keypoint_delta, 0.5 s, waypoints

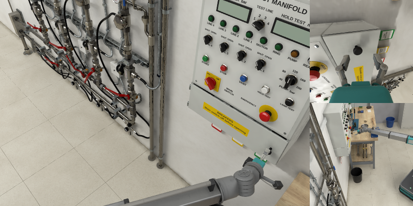R 431 882 607, 64 26 72, -17 97 -19, 56. Camera 2020, 0 70 72, 100 0 0

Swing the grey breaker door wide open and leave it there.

R523499527503501499500501501
